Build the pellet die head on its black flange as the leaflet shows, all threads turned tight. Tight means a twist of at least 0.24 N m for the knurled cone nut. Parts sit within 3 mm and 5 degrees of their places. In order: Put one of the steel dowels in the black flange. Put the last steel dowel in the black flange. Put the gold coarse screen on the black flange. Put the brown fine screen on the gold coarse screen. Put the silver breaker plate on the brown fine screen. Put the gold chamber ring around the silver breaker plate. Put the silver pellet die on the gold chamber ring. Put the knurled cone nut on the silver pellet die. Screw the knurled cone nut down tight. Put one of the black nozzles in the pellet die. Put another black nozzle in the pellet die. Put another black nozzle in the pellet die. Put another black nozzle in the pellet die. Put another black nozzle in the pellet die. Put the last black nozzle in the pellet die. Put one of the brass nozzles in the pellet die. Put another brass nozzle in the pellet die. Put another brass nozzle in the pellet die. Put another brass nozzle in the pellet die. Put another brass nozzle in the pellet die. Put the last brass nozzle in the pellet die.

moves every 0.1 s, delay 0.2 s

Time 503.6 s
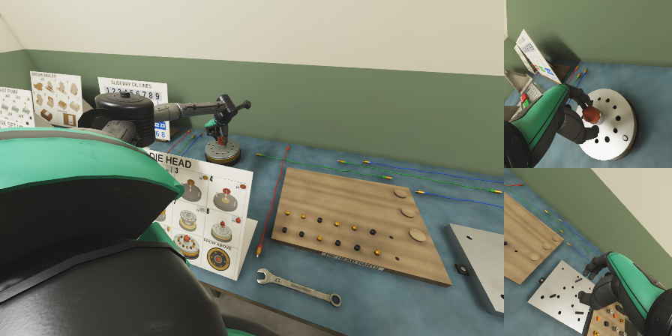C541 R658562287500600500523500597031t515523624i524570625m506570625r490540566l479539560e616549197 L465613430500600500564500423041t515481624i523425626m506425625r490460566l478461559e438543338 E543540

Lt499496500i500501500m500505500
Lt500496500m500505500
Lt500496500m500502500
Lt500496500m500499500
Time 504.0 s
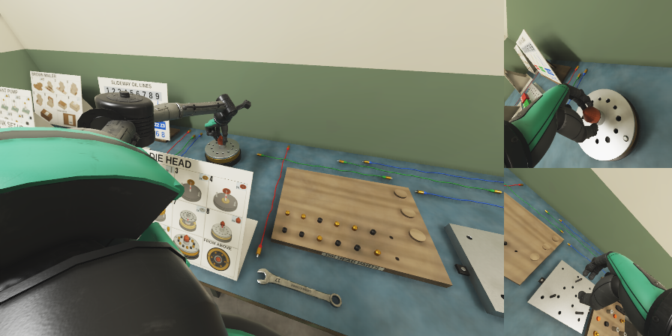C541 R658562287500600500523500597031t515523624i524570625m506570625r490540566l479539560e616549197 L465613430500600500564500423033t515477624i524428626m506430625r490460566l478461559e438543338 E543540

Lt500496500
Lt500496500
Lt501494499i500506499m500505499
Lt502477492i499515496m499514495r500500498l500500498
Lt504463483i498522493m499521491r500500497l501500497
L500500500500503500500t505459479i497523492m499522490
L500499501500515500500t505459478i496524492m500522490r500500497l501499497
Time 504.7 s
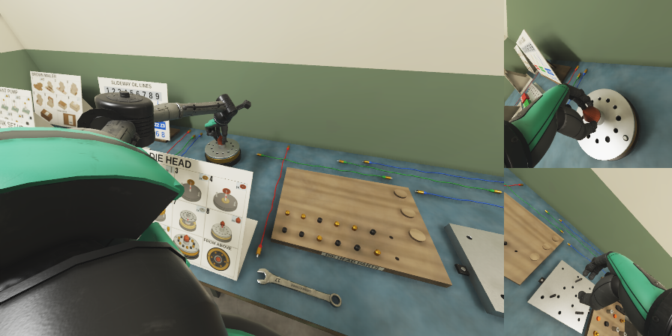C541 R658562287500600500523500597031t515523624i524570625m506570625r490540566l479539560e616549197 L465613430500600500564500423026t515471624i524429625m506431625r490460565l478461559e438543338 E543540

L500499502500527500500t505459479r500500497
L500499502500523500500l500500498
Lm500520491r500500497l500500498
Lt497459478l500500498
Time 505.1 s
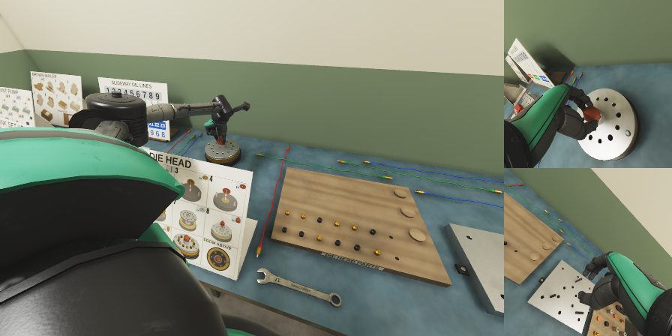C541 R658562287500600500523500597031t515523624i524570625m506570625r490540566l479539560e616549198 L464613430500600500549500413024t519471624i523430625m506433625r490460561l479460555e434542337 E543540

hold
Lt495458478i498524492m500518491r500499498l500499498
hold
hold
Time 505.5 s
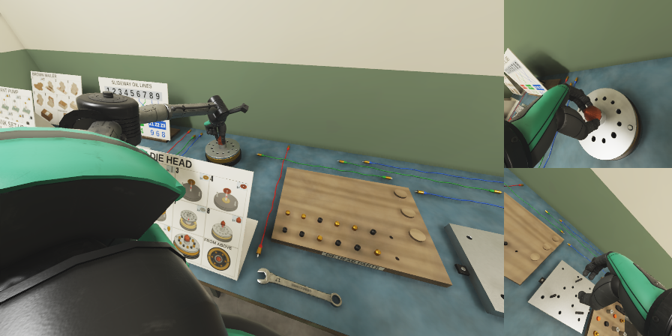C541 R658562287500600500523500597031t515523624i524570625m506570625r490540566l479539560e616549198 L464613430500600500541500409023t522471624i523430625m506435625r490460559l479460553e432542336 E543540

Lt496468486i498518495m500514494r500499499
Lt497488497i499506499m500505498r499500500
Lt500501500i500499500m500499500r500500501
Lt500501500i500499500l500500501
Lt500501500i500498500m501498500
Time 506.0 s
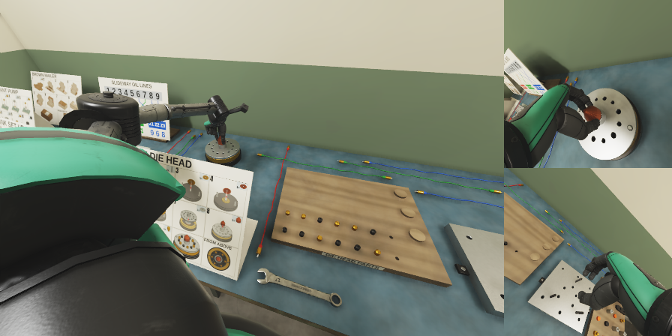C541 R658562287500600500523500597031t515523624i524570625m506570625r490540566l479539560e616549198 L464613430499600500541500409024t522471624i523429625m505434625r490458557l478459551e432542336 E543540

Lt500501500i500498500m501498500
Lt499506500i500494500m501495500r500501501l500501501
Lt496512500i500491500m500490500r500502503l501501504
Lt495509500i501494500m500489500r500502503l500500503
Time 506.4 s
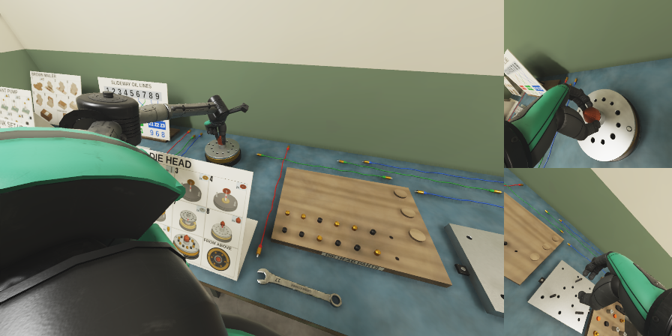C541 R658562287500600500523500597031t515523624i524570625m506570625r490540566l479539560e616549197 L464613430500600500541500409029t522474624i523428625m506431625r490459558l478459552e432542336 E543540

Li501499500m500495500r500500505l500500503
Lt497500500i500502500m500501500l500500503
Lt498500500i500503500r500499503l500500502
L500500500r500500502l500500502
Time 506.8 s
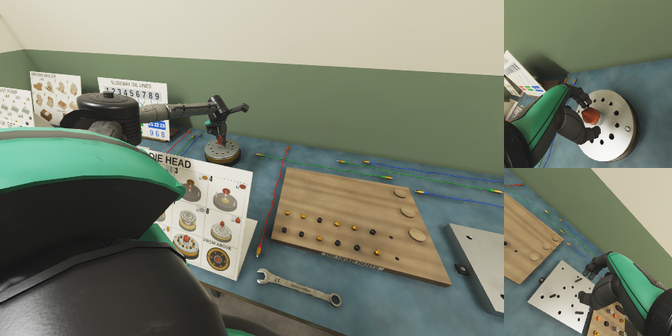C541 R658562287500600500523500597031t515523624i524570625m506570625r490540566l479539560e615549197 L465613430500600500540500409048t518484624i524420625m506421625r490461561l478460555e432542336 E543540

Li500501500r500500502
Ll501501502
Ll501501501
Le502494502
hold
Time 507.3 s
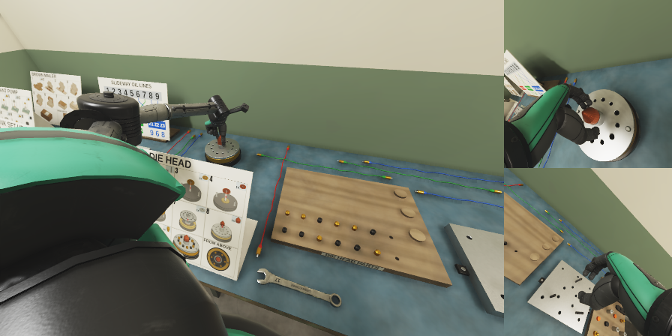C541 R658562287500600500523500597031t515523624i524570625m506570625r490540566l479539560e616549197 L465613430500600500540500409046t515484624i524423625m506423625r490460566l479460559e432542336 E543540

L500499500500500499500e503490503
Le503489502
hold
Le504491503
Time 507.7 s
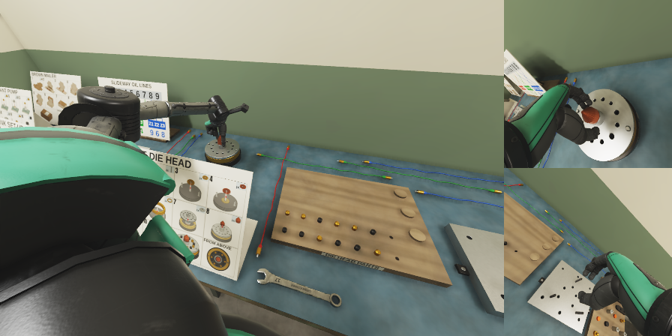C541 R658562287500600500523500597031t515523624i524570625m506570625r490540566l479539560e616549197 L465613430500600500540500409046t515484624i524423625m506423625r490460566l479461559e433540336 E543540

Le504490502
Le505489503
Le505491503
hold
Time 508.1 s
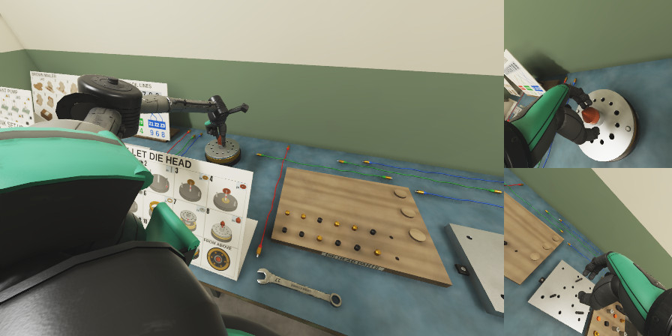C541 R658563287500600500523500597031t515523624i524570625m506570625r490540566l479539560e616549197 L465613430501600501540500409046t515484624i524423625m506423625r490460566l479461559e434536337 E543540

hold
hold
L499494500
L499488500
L500480500
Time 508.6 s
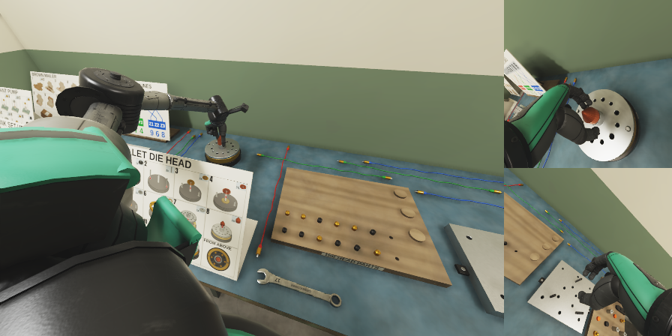C541 R658562287500600500523500597031t515523624i524570625m506570625r490540566l479539560e616549197 L465613430501600501540500409046t515484624i524423625m506423625r490460566l479461559e435533338 E543540

Re500500500 L501475500e491500496
L500471499e489501494
L499473500
L500482500
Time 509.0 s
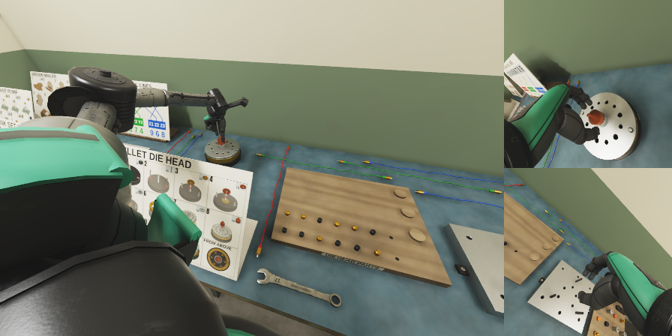C541 R658562287500600500523500597031t515523624i524570625m506570625r490540566l479539560e616549197 L465607430501600501540500409046t515484624i524423625m506423625r490460566l479461559e433532336 E543540

hold
L500499500
hold
hold
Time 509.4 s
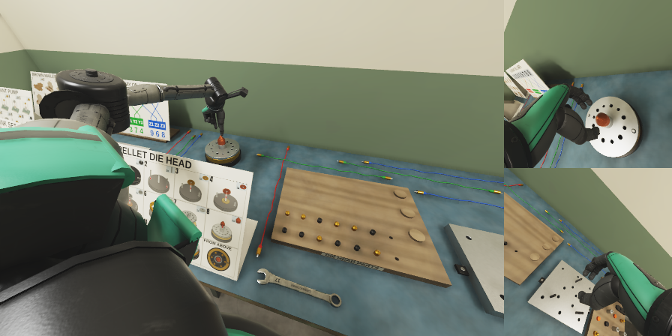C541 R658563287500600500523500597031t515523624i524570625m506570625r490540566l479539560e616549198 L465599430501600500540500408046t515484624i524423625m506423625r490460566l479461559e431532335 E543540

hold
Li500498500
Lt499506501i498491501m499510495
Lt499517501i495481501m499525480
Lt500524499i495479499m500531460
Lt501521498i494482497m501520462
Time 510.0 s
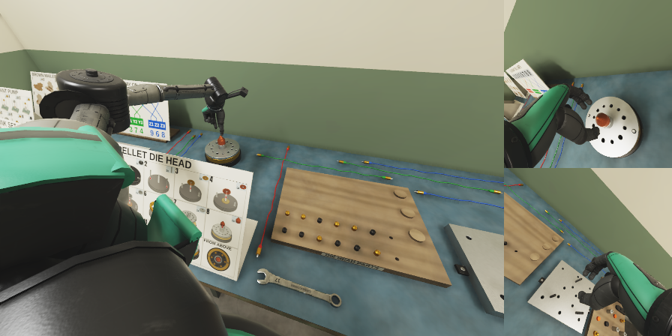C541 R658563287500600500523500597031t515523624i524570625m506570625r490540566l479539560e616549197 L465599430501600500540500408047t515484625i524422626m506423625r490460566l479461559e431532335 E543540

Lm501508475
Lm501501489
Lm500501494
Lm500500496
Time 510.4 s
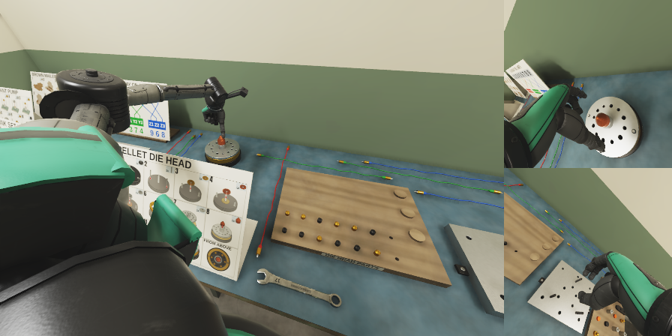C541 R658563287500600500523500597031t515523624i524570625m506570625r490540566l479539560e616549197 L465599430501600500540500408070t515511624i516395624m506456581r490460566l479461559e431532335 E543540

hold
L503499498t499490501i499505501
L508498496t499484501i499510501
L517497491t500485501i500513501
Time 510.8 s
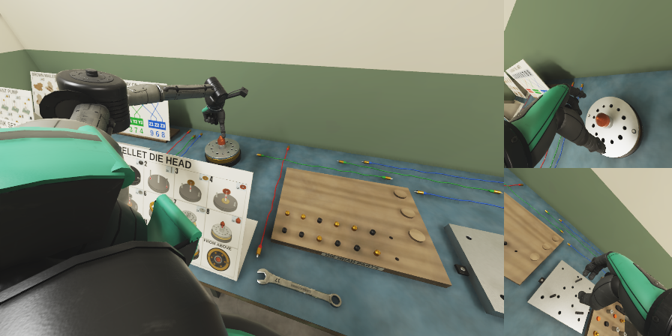C541 R658563287500600500523500597031t515523624i524570625m506570625r490540566l479539560e616549197 L465599430501600500540500408071t515512623i516394624m506456575r490460566l479461559e431532335 E543540

L527497486t500488500i500514500
L537498478t500487500i500513500
L545499470t500486500i500513500
L550500462500501500500t500487500i500513500e507496503
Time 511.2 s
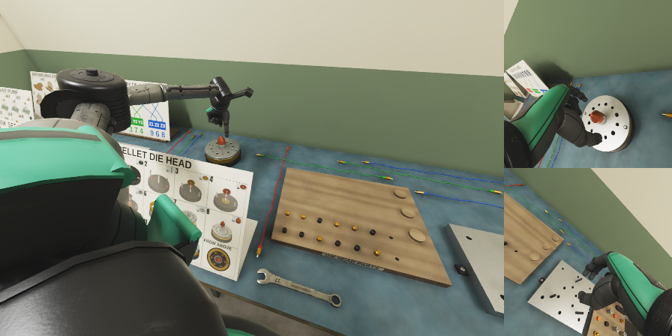C541 R658563287500600500523500597031t515523624i524570625m506570625r490540566l479539560e616549197 L469598428501600500540500409049t515496624i515407625m506456575r490460566l479461559e431532336 E543540

L550501457t500490500i500512500e510494504
L548502453500501500500t500492500i500512500e511495505
Re501500500 L545504450499502500500t500499500i500504500e512496504
L542505447499503500500t502484496i502518496m500500497r500500498l500500498e512497504
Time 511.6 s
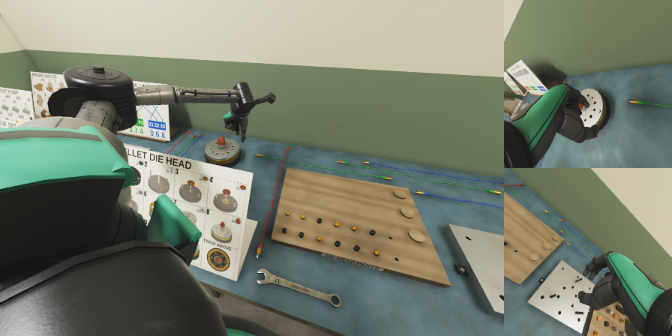C541 R658563287500600500523500597031t515523624i524570625m506570625r490540566l479539560e616549197 L490598413500600501540501408023t515479624i515426625m506456575r490460566l479461559e434531337 E543540

L539505445499503500500t500497500i500503500m500500499r499500500l500501500e511498504
L535506442499504499500t501489497i501510497r500500499l500500499e513498504
L531508440499506499500t502478492i503520492m500500498r500499498l500499498e514499504
L527510438499507500500t499504501i499495501m500500501r500500501l500500501e514499504
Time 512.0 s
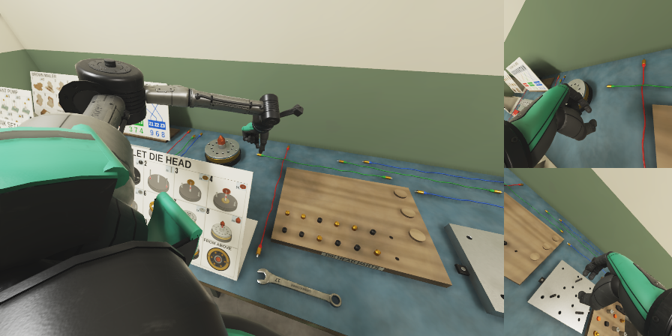C541 R658563287500600500523500597031t515523624i524570625m506570625r490540566l479539560e616548197 L508599392500600501537501407005t516468623i516440624m506456573r490460565l479461558e439529339 E543540

L523512437499509500500e516501504
L520514437499511500500i498487504l500500502e515501505
L516516437499513500500t500506501
L511520437499514500500
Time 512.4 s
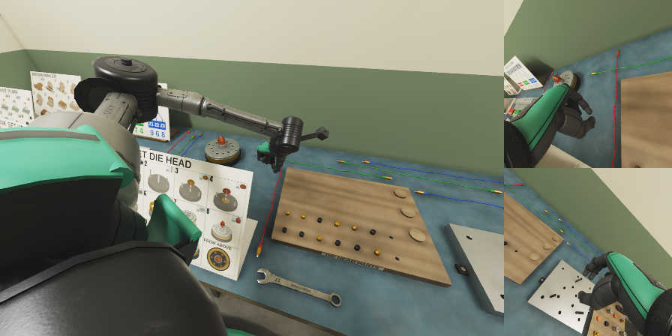C541 R658562287500600500523500597031t515523624i524570625m506570625r490540566l479539560e616548197 L520603367500600501528501404004t515467623i516439624m506456574r490460566l479461559e445529341 E543540

L506524440499515499500
L502527449499514499500
L500528461499511500500e518511502
L500526475499507500500e516508502
